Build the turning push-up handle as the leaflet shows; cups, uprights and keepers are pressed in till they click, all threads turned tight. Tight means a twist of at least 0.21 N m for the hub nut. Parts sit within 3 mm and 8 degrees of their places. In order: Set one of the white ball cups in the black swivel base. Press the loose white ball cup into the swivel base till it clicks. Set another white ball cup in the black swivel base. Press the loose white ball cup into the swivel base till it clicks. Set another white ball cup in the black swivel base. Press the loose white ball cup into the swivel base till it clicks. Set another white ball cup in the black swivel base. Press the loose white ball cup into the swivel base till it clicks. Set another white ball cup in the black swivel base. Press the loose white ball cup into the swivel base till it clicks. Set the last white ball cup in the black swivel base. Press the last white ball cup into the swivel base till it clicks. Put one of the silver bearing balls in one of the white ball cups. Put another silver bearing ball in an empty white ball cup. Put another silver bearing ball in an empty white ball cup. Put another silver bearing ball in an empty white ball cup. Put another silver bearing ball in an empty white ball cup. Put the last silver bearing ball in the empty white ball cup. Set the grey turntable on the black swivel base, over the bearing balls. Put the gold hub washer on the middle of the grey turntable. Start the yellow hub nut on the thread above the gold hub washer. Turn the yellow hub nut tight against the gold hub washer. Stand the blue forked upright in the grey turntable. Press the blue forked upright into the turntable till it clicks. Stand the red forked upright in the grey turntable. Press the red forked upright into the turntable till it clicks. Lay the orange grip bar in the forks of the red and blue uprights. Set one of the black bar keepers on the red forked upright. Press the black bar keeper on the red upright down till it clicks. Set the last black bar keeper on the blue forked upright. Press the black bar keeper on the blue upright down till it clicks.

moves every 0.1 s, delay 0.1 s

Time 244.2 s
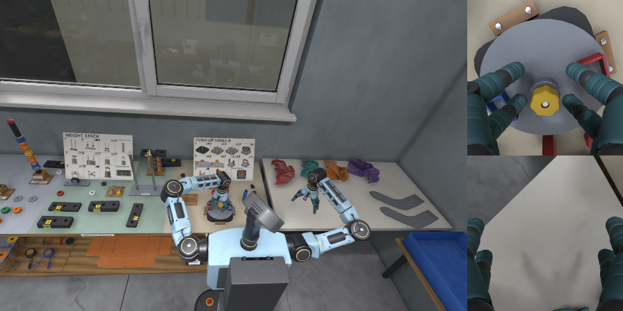C540 R625758473500600499420500560112t519434631i519566631m481566631r481434631e659725409 L507793486498600492404500527038t519527631i519473631m481473631r481527631e447722447

L507499499500446499500
L503499499500469500500
L501499499
hold
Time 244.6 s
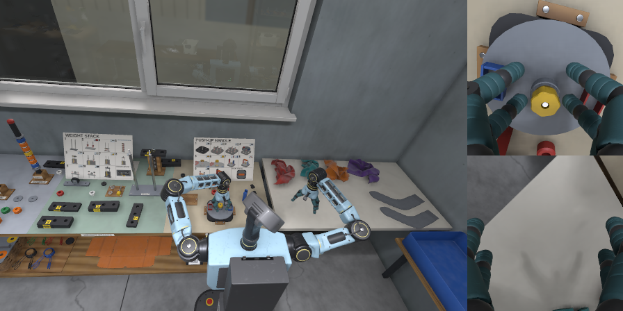C540 R625758473500600499420500560112t519434631i519566631m481566631r481434631e659725409 L509793486502600492405500470038t519527631i519473631m481473631r481527631e448720447

hold
hold
L499500499500504500500t500495500i500504500m500504500r500496500
L498500499500509500500
L496500499500519500500t500495500i500504500m500504500r500495500
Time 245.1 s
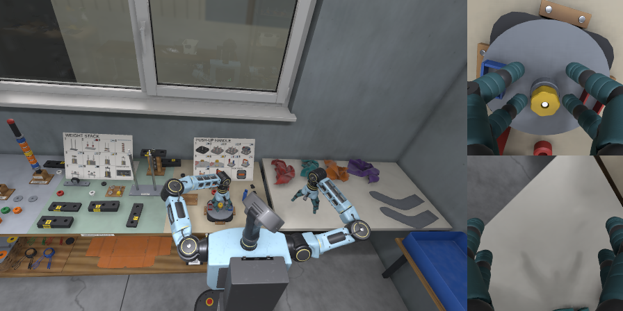C540 R625758473500600499420500560112t519434631i519566631m481566631r481434631e659725409 L509793486502600492404500471034t519525631i519474631m481475631r481525631e448720447

L495499499500529500500t500496500i500504500m500504500r500496500
L492499499500545500500t500499500i500501500m500501500r500499500
L491499500500560500500t500497499i500505499m500505499r500495499
L489500501500570500500t500494498i500509497m500510497r500490497
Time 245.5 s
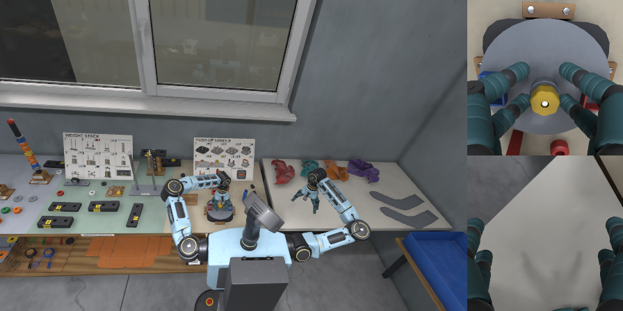C540 R625758473500600499420500560112t519434631i519566631m481566631r481434631e659725409 L508793486500600492400500505027t519521631i519478631m481478631r481522631e447721447

L489500504500575500500t500493497i500511496m500513496r500487496
L490500506500576500500t500495498
L492500507500577500500i500505499e500503501
L494499509500577500500i500502500
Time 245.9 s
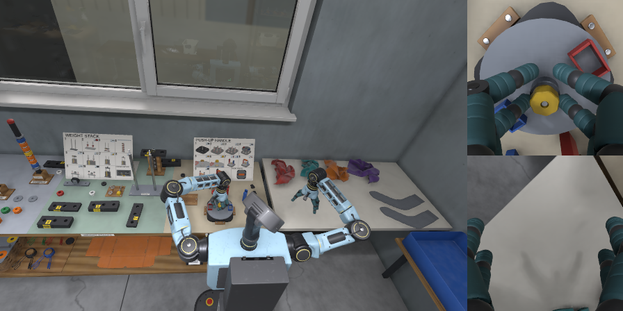C540 R625758473500600499420500560112t519434631i519566631m481566631r481434631e659725409 L505793488494600494434500575009t519514628i519488627m481479631r481520631e447723447

L496499510501578500500
L498499510501578500500t500506503i500491504m500502501r500499501
L500499510501578500500
L503500510501577500500
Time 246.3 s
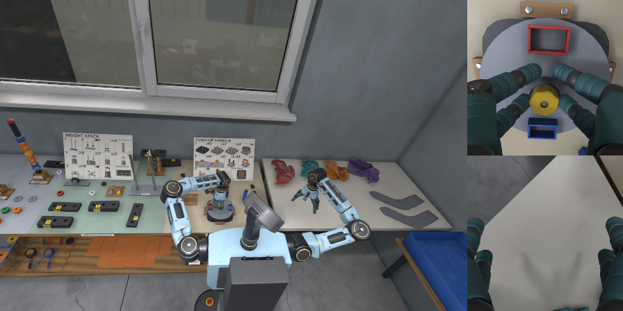C540 R625758473500600499420500560112t519434631i519566631m481566631r481434631e659725409 L504793491492600500502500600011t519515629i519488628m481478631r481521631e446724447

L505500509501577500500m500504500r500497500
L507500507501577500500m500504499e501502501
L508500506501578500500m500505499r500496499e499503500
L509500504501578500500
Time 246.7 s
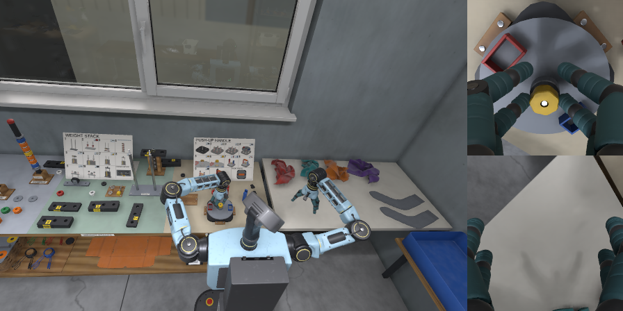C540 R625758473500600499420500560112t519434631i519566631m481566631r481434631e659725409 L506793494496600507582500557022t519519631i519481631m481478632r481522632e446726447

L510500502501578500500m500506499
L510500499501577500500m500506498r500495498
L510500497500577500500
L510500494500577500500m500507498
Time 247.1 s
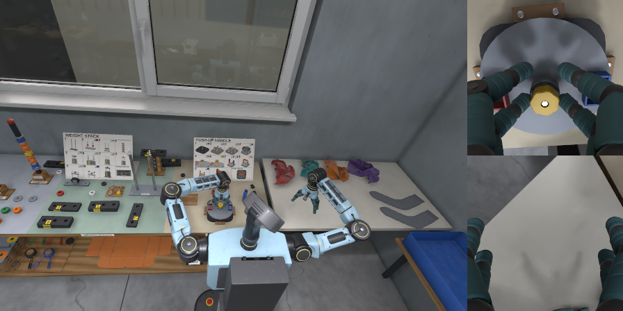C540 R625758473500600499420500560112t519434631i519566631m481566631r481434631e659725409 L509793495502600508597500477022t519519631i519481631m481479632r481522632e445728447

L509500493500578500500r500494498
L507499490501578499500m500507498e500505501
L505500489500578499500r500493498
L502499488500577499500m500508498r500493498
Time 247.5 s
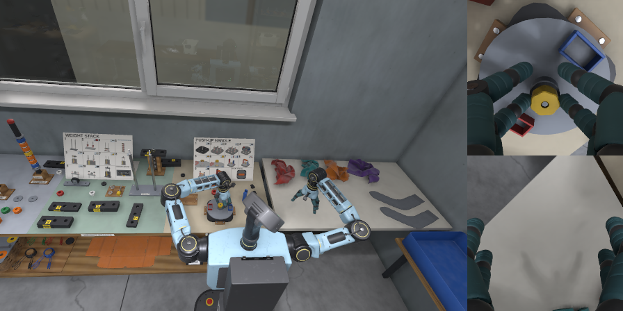C540 R625758473500600499420501560112t519434631i519566631m481566631r481434631e659725409 L512793493507600504548500412022t519519631i519481631m481479631r481521631e445730447

L501499488500574500500
L500499491500554500500
L500500494500532500500m500509497r500492498
Lm500509497r500492498
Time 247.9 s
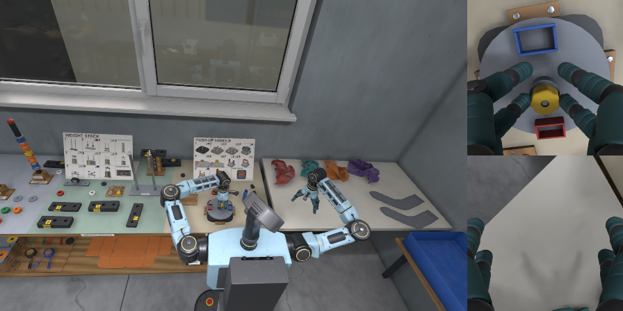C540 R625758473500600499420501560112t519434631i519566631m481566631r481434631e659725409 L513793490508600498478500402022t519519631i519481631m481479632r481521631e445732448

Lm500509497
Lr500491498
hold
Lt500506500i500494500m500503498r500497499
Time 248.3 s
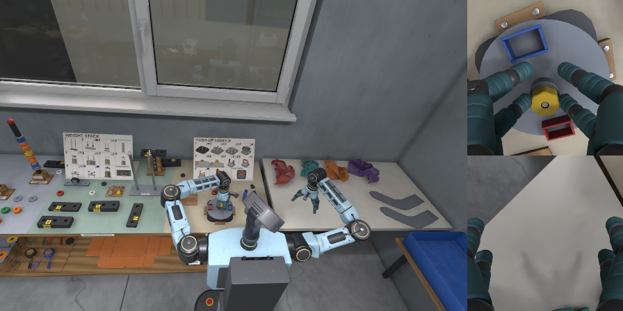C540 R625758473500600499420500560112t519434631i519566631m481566631r481434631e659725409 L513793489508600497471500404022t519519631i519481631m481479631r481521631e445732448

L499499500500497500500t500507500i500493500m500502498r500499499
L498500500500494500500m500501498r500500499
L497500501501487501500m500501499r500500499
L496500502501479502500i500499500m500500499r500500499
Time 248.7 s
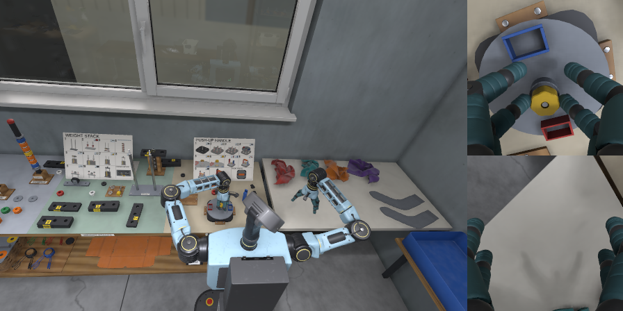C540 R625758473500600499420500560112t519434631i519566631m481566631r481434631e659725409 L512793490508600498477500403036t519526631i519474631m481478630r481522631e445732448

L493500503500462503500m500499499r500501499
L491500503500445504500m500499500r500502500e502492500
L489500501499433505500r500503501e502491500
L489500499498431505500m500498501r500503501e502492500
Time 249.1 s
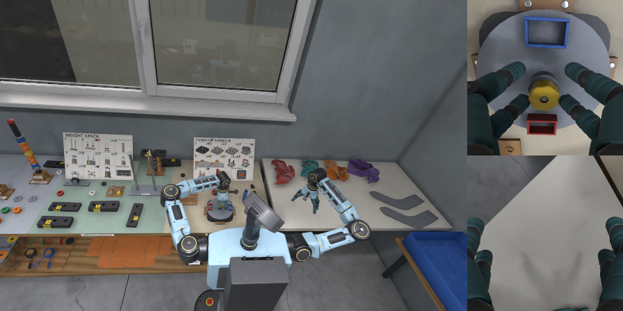C540 R625758473500600499420501560112t519434631i519566631m481566631r481434631e659725409 L510794491504600501526500404036t519526631i519474631m481476630r481524630e445730447

L492499498498447504500m500498501e502494500
L495500498m500498501
hold
hold
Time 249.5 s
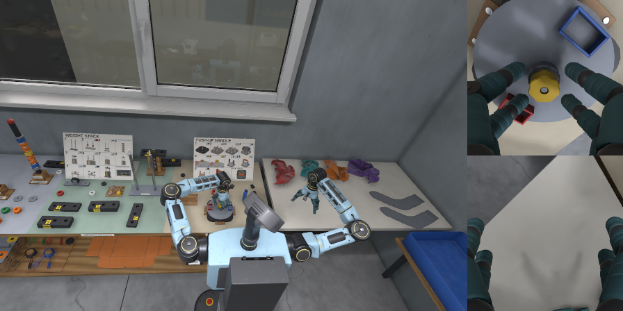C540 R625758473500600499420501560112t519434631i519566631m481566631r481434631e659725409 L508794491500600500566500425036t519526631i519474631m481474631r481525631e445728447

hold
hold
L499499499500501500500t500494500i500506500m500506500r500494500
L499499499500503500500t500488500i500512500m500512500r500488500
L499499500500505500500t500488500i500512500m500512500r500488500
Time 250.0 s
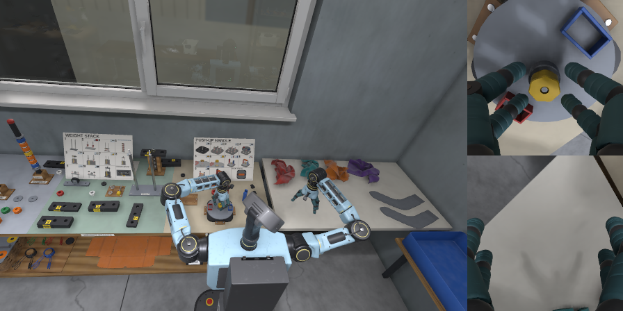C540 R625758473500600499420500560112t519434631i519566631m481566631r481434631e659725409 L508794491500600500567500425034t519525631i519475631m481475631r481524631e445728447

L499500500500508500500t500494500i500507500m500506500r500494500
L499500499500515500500t500493497i500511496m500511496r500490496
L499500499501522500500t500484493i500523489m500523489r500477489
L499499499501531500500t500483492i500525487m500525487r500475487
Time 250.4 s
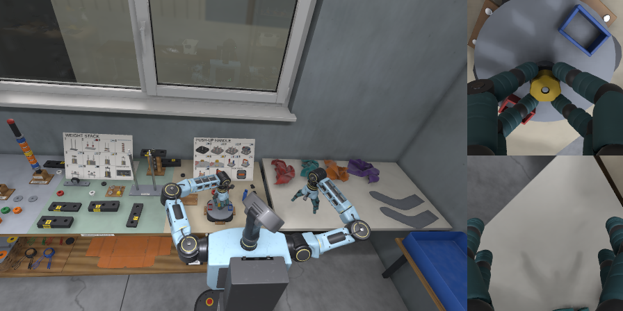C540 R625758473500600499420500560112t519434631i519566631m481566631r481434631e659725409 L508794491500600500558500418007t519512630i519489630m481488630r481511629e445729447

L499499499500538499500t500484492i500523487m500524486r500477487
L499498499500543500500t499484491i500526484m500525484r500475485
L500498499500546500500t499485491i500528482m500526483r500472482
L500498499500547500500t499485491i500529480m500526482r500471480
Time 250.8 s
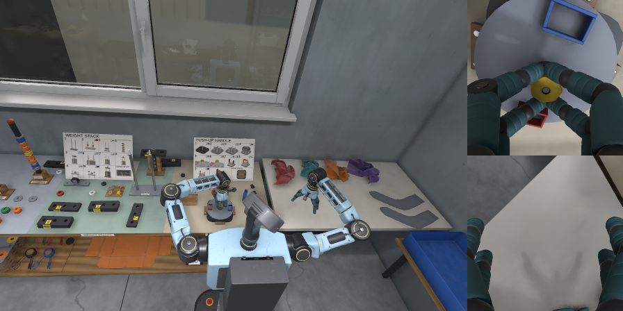C540 R624758473500600499420501560112t519434631i519566631m481566631r481434631e659725409 L508794491500600500522500402000t520505627i519492629m481494628r481509629e445730447

L500498499500548500500r500471481
L500498498500548500500m500523483
L501498497500546500500t497488493i500528481m500521485r500472482e500500500
L500498497500534500500t497489494i500528482m500520486r500473483
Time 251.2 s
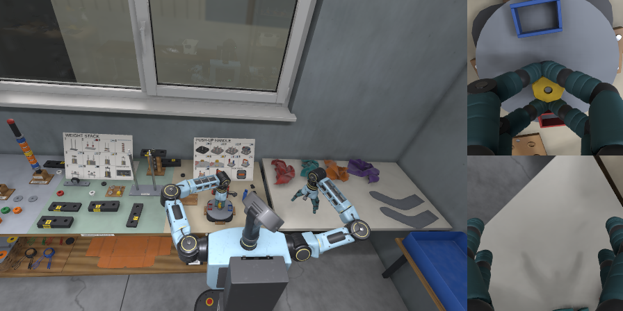C540 R625758473500600499420501560112t519434631i519566631m481566631r481434631e659725409 L508794491500600500472500404000t522503626i519491629m481498627r481508628e445731448

L500498497500521499500
Lt497490495i500527484m500517488r500476485
Lt496492496i500525486m500515490r500478487
Lt496494498i500523488m500512493r500479489
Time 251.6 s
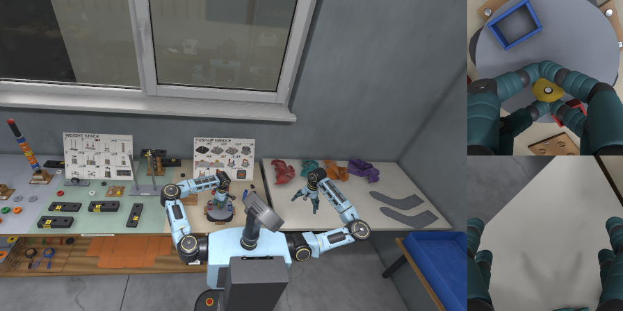C540 R625758473500600499420501560112t519434631i519566631m481566631r481434631e659725408 L508794491500600501451501413000t522501626i519491629m481501626r481507628e445731447

Lt496496498i500520490m500509495r500482491
L500498497499502500500t496499500i500516494m500505498r500487495
L500498497500507500500t496501501i500513496m500502500r500490497
L500498497500514500500t496503502i500510497m500499501r500493498
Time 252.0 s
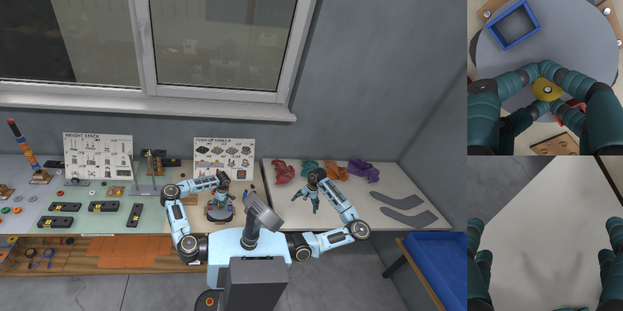C540 R625758473500600499420501560112t519434631i519566631m481566631r481434631e659725408 L508794491500600500448500414000t522501627i519490631m481501627r481507630e445730447

L500499497500520500500t496505502i500508497m500497501r500495498
L499499497500522500500i500506498m500495502r500496499
L499499498500517500500t497504502i500507498
Lt497504502i500506498m500494502r500496499
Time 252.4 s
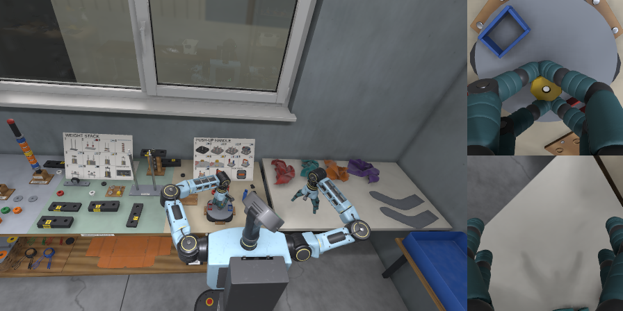C540 R625758473500600499420501560112t519434631i519566631m481566631r481434631e659725408 L508794491500600500432500426000t522500627i519489632m481501627r481509631e445731447

L500499498500505500500t497505503i500506498m500493503r500497499
Lt497506503m500492503
Li500506498
Lt497507503r500497499
Lt498507503i500505498m500491503
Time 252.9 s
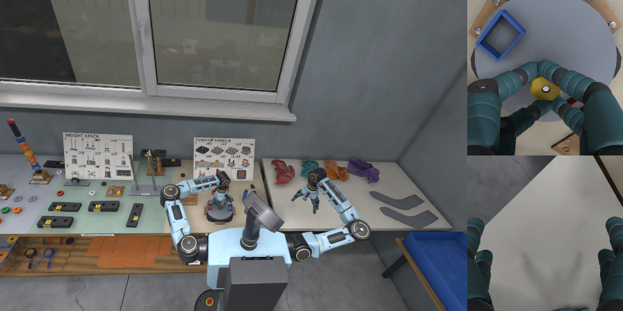C540 R625758473500600499420501560112t519434631i519566631m481566631r481434631e659725409 L508794491500600500430500428000t522500628i519488632m481502627r481510631e445731447

L500498499t498510503i500501499m500487504r500501500
Lt498517503i500494499m500480504r500508500
Lt498522503i500490499m500476504r500513500
L500498498t497524504i500490500m500474505r500512500
Lt497523504m500471506
Lt498509501i500497500m500475504
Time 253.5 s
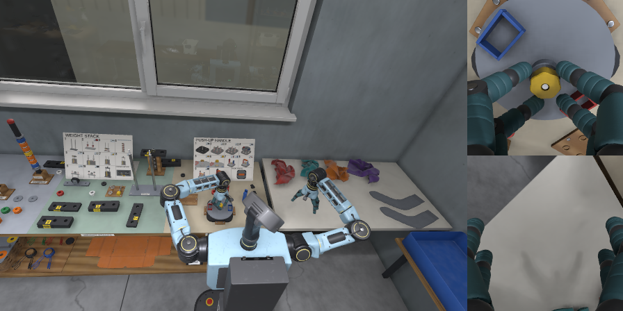C540 R624758473500600499420501560112t519434631i519566631m481566631r481434631e659725409 L508793491500600500430500429029t519524631i519478631m481481631r481522631e445731447

Lt499500500m500492501r500501500
Lt500497500m500502500
L498499499t500501500i500496500m500502500r500504500
L498496499
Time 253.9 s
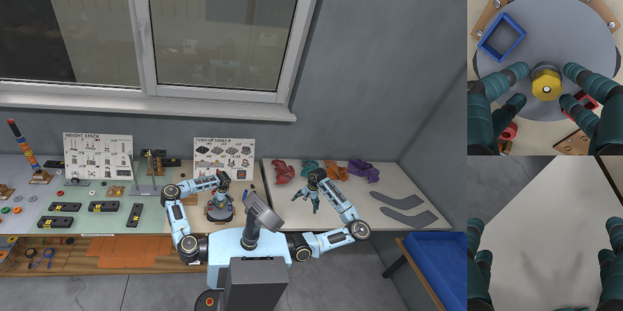C540 R625758473500600499420500560112t519434631i519566631m481566631r481434631e659725409 L508793491500600500429500429032t518525631i519476631m481473632r481524631e445731448

L499491499
L499485499
L499480499
L499478499
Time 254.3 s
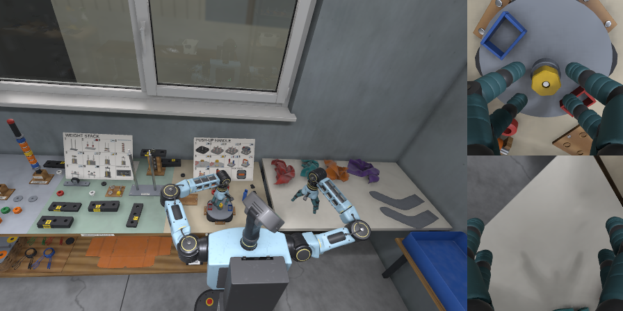C540 R625758473500600499420501560112t519434631i519566631m481566631r481434631e659725409 L508791491500600500429500429037t518527631i519473631m481473632r481527631e445730447

L500477499
L499476499
L499474499
L499476499
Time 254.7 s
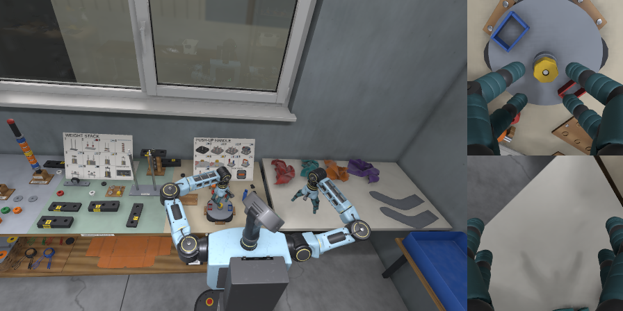C540 R625758473500600499420500560112t519434631i519566631m481566631r481434631e659725409 L508782491500600500429500429037t518527631i519473631m481473632r481527631e445726447

L499481499
L500488499
hold
hold
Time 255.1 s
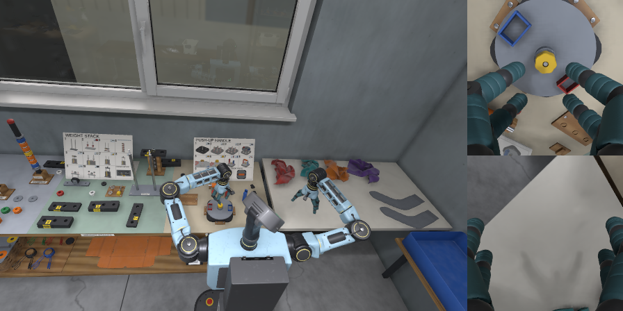C540 R625758473500600499420500560112t519434631i519566631m481566631r481434631e659725409 L508777491500600500429500429037t518527631i519473631m481473632r481527631e445725447

hold
L499499499
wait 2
B502493500
B505482500
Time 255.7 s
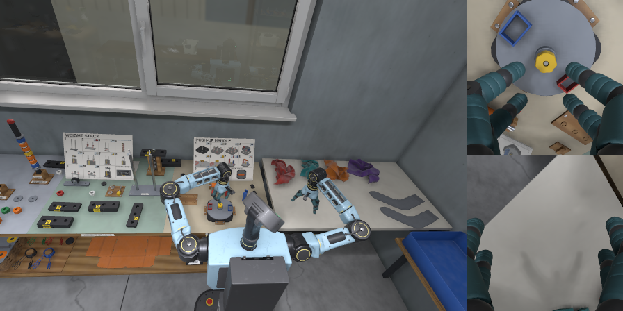C540 R625758473500600499420501560112t519434631i519566631m481566631r481434631e660725409 L508777491500600500429501429037t518527631i519473631m481473632r481527631e446725447

B508469500
B510458500
B512449500
B514444501
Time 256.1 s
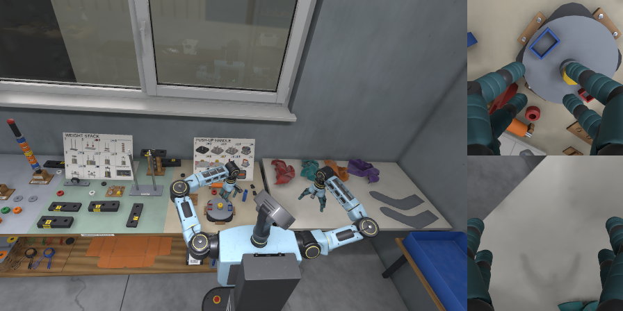C540 R642758478500600499420501560112t519434631i519566631m481566631r481434631e676725414 L525777496500600500429500429037t518527631i519473631m481473632r481527631e462725452

B515442501
B514444500
B513449500
B511457500
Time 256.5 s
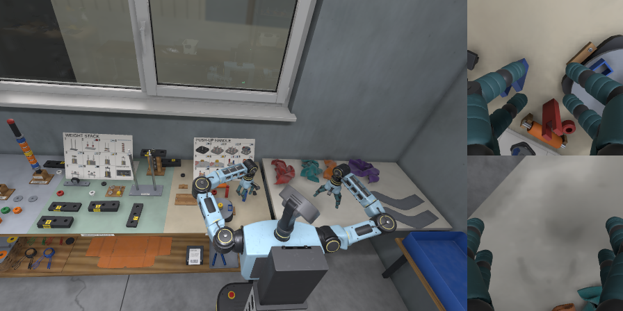C540 R666758486500600499420500559112t519434631i519566631m481566631r481434631e700725422 L549777504500600500429500429037t518527631i519473631m481473632r481527631e486725459

B508466500
B505478500
hold
hold
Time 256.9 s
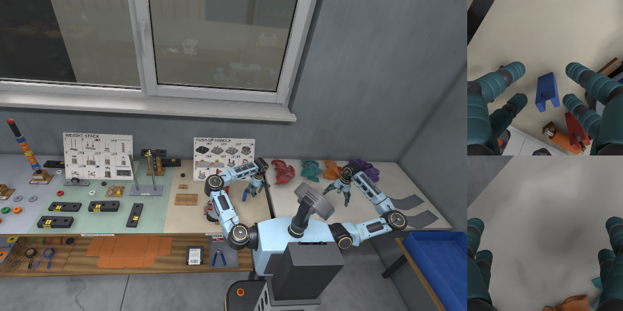C540 R676758489500600499420500559112t519434631i519566631m481566631r481434631e709725425 L559777507500600500429500429037t518527631i519473631m481473632r481527631e495725462

hold
hold
hold
hold
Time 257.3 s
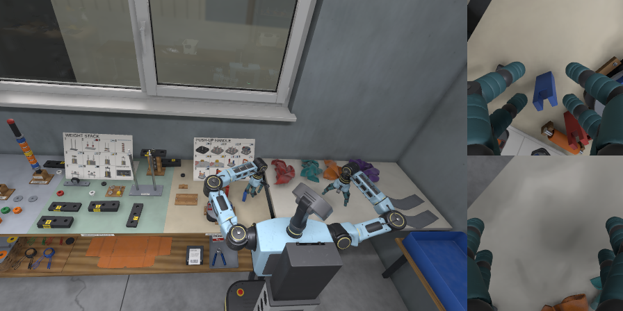C540 R675758489500600499420501559112t519434631i519566631m481566631r481434631e709725425 L558777507500600500429500429037t518527631i519473631m481473632r481527631e495725462

hold
hold
L494496502501496500500t500506500i500494500m500494500r500506500
L490494506501492501500t500511500i500489500m500489500r500511500
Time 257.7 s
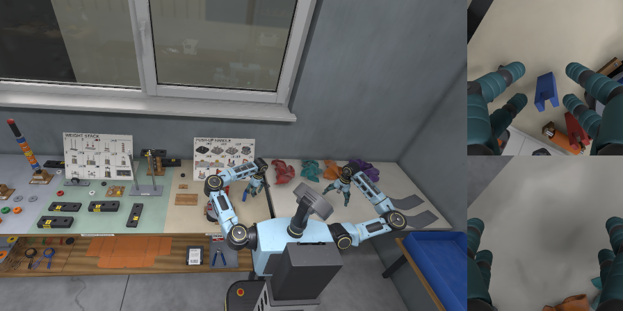C540 R675758489500600499420501559112t519434631i519566631m481566631r481434631e709725425 L558777507500600500429500429038t518527631i519473631m481473632r481527631e495725462

L480498513502483503500
L471504518503477505500
L467510521504473506500
L467513521504473506500
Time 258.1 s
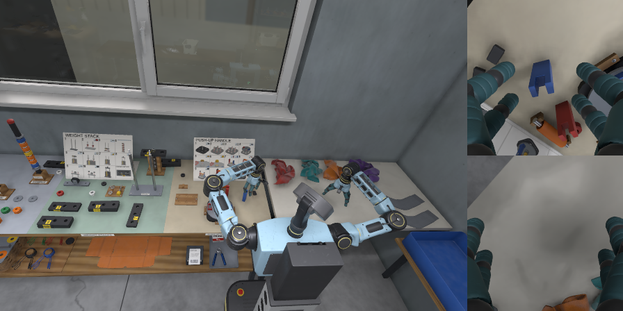C540 R675758489500600499420500559112t519434631i519566631m481566631r481434631e710725425 L551778512496600503446500416058t518538631i519463631m481463632r481537631e494724462

L472512517503477505500
L479509513502483504500
L487505508
L493502503501495501500
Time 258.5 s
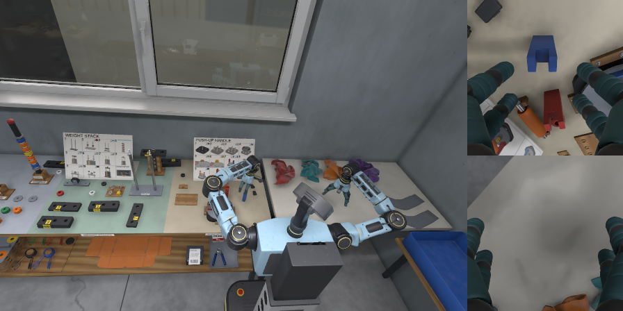C540 R675758489500600499420500559112t519434631i519566631m481566631r481434631e710725425 L544781517491600503465500406059t518538631i519463631m481463632r481538631e494725462

hold
hold
hold
hold
L500507500500501500500t500495500i500505500m500505500r500495500
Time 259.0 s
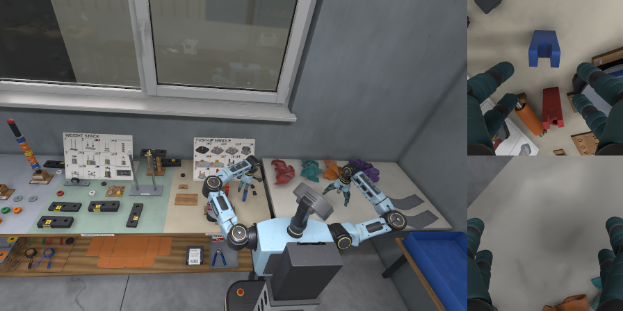C540 R675758489500600499420500559112t519434631i519566631m481566631r481434631e710725425 L543781518490599504467500406059t518538631i519463631m481463632r481538631e494725462

L500514500500502500500
L500519500t500495500i500505500r500495500
L500519500500502500500t500495500i500505500m500505500r500495500
L500516500t500498500i500503500m500503500r500497500
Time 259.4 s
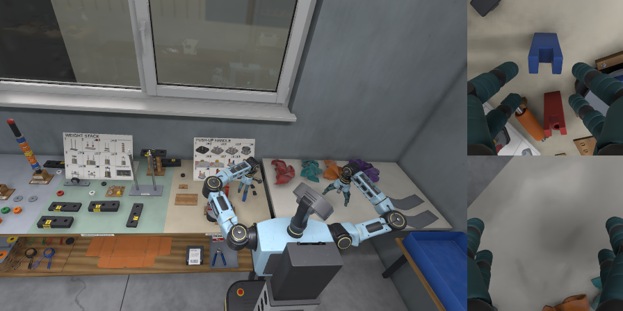C540 R675758489500600499420500559112t519434631i519566631m481566631r481434631e710725425 L543786518490599504466500406047t518532631i519468631m481467632r481532631e494727462

L500512499t500495499i500509498m500509498r500492499
Lt500498499i500503499m500503499r500497499
L499503499t500494499i500508498m500508498r500493498
Lt500501501i500498501m500498501r500501501
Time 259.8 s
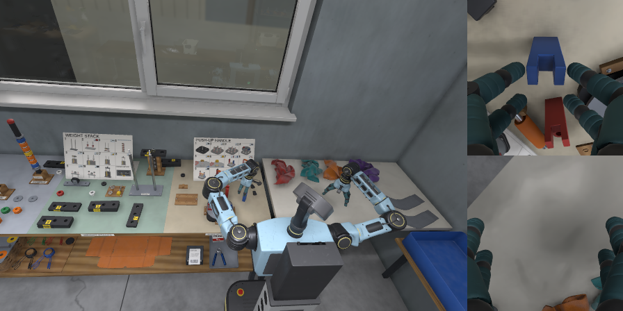C540 R675758489500600499420500559112t519434631i519566631m481566631r481434631e710725425 L543789518490599504465500406037t518527630i519474630m481474630r481527630e494729463

Lm500497501r500502501
L499500499
Lt500501500
Lt500494500i500506500m500506500r500494500
L499500499t500488500i500512500m500512500r500488500
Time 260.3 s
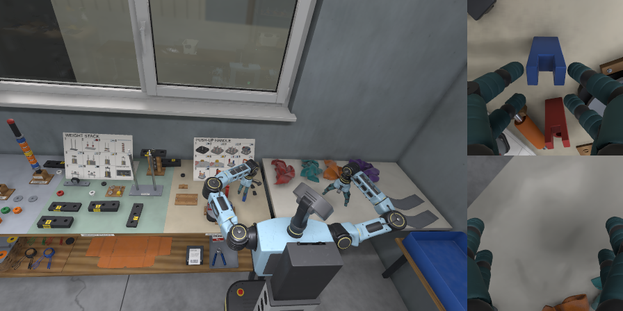C540 R675758489500600499420500559112t519434631i519566631m481566631r481434631e710725425 L543789518490599504465500406041t518529631i519472631m481471631r481528631e494729463

L499501499t500488500i500512500m500513500r500488500
Lt500498499i500502499m500501499r500499499
L499500499t500497498i500507497m500502498r500498498
L499499499t500494497i500513495m500506497r500494497
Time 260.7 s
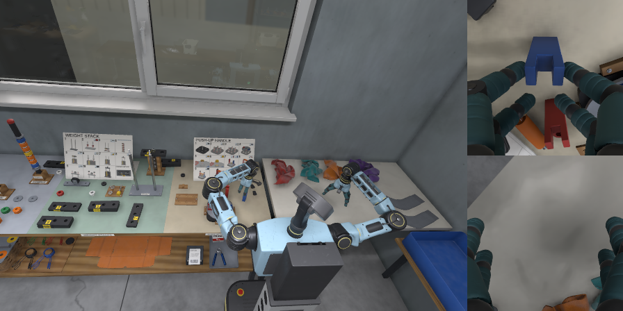C540 R675758489500600499420500559112t519434631i519566631m481566631r481434631e710725425 L543789518490599504465500406030t518523632i519476632m481481631r481519631e494729463

L500495499t500492497i500514495m500509496r500491497
L500489499t500490497i500515495m500509497r500491497
L500485499
L499487499r500498500
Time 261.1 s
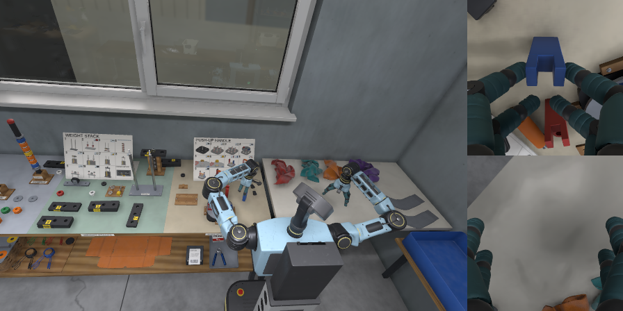C540 R675758489500600499420501559112t519434631i519566631m481566631r481434631e710725425 L543788518490599504465500406029t518523631i519478631m481489627r481510627e494728462

Lm500501500
L499496499
hold
hold
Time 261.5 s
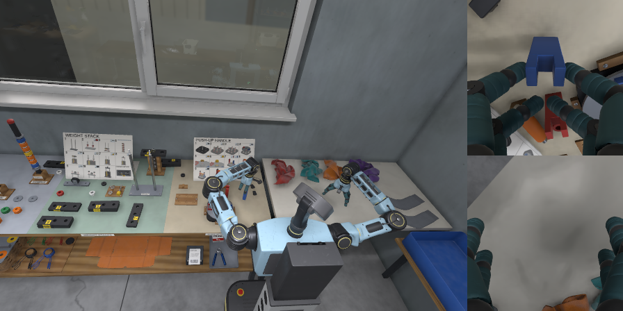C540 R675758489500600499420500559112t519434631i519566631m481566631r481434631e710725425 L543785518490599504465500406029t518523631i519478631m481491627r481510628e494727462

hold
L493496492500497500500
L486491483500494500500
L475484471500489500500
L467479462500485500500
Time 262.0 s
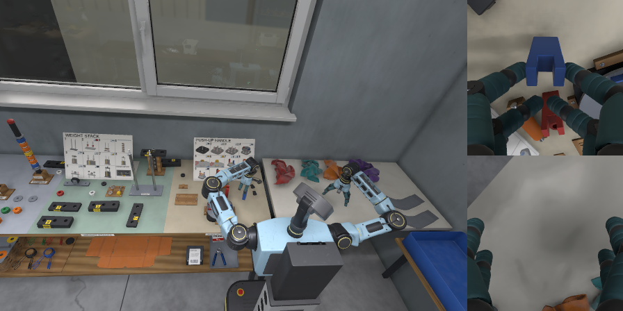C540 R675758489500600499420500559112t519434631i519566631m481566631r481434631e710725425 L541784516490599503468500405029t518523631i519478631m481491627r481510628e490726460

L459474453500481500500e457490462
L454471447500478500500e456491456
L456473448499479500500e459493454
L461479453499481500500e466496457
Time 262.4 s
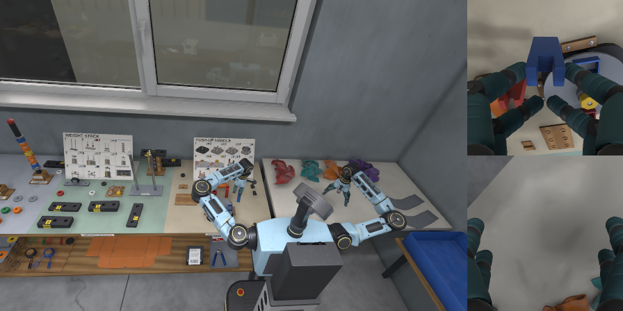C540 R675758489500600499420500559112t519434631i519566631m481566631r481434631e710725425 L530777504490599503485501401029t518523631i519478631m481491627r481510628e479724451

L471490465499486500500e476502468
L481500477499490500500e485504479
L490504487
hold
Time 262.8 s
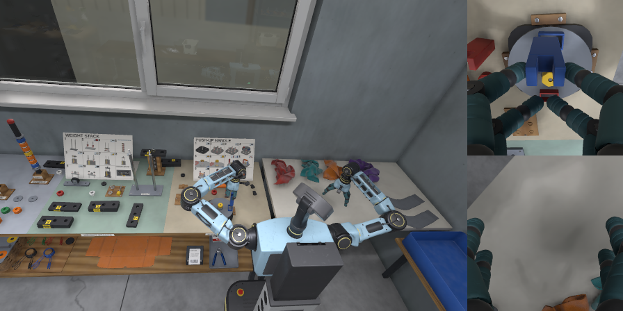C540 R675758489500600499420500559112t519434631i519566631m481566631r481434631e709725425 L519773492490599501503501400029t518523631i519478631m481491627r481510628e469724439

hold
hold
hold
hold
L500505499500502500500
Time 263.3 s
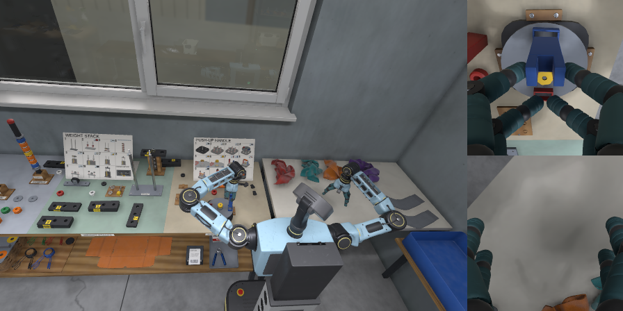C540 R675758489500600499420501559112t519434631i519566631m481566631r481434631e709725425 L519773491489599500504500400029t518523631i519478631m481491627r481510628e469724438

L500511499501503500500
L500513499
L500511499
L500508499
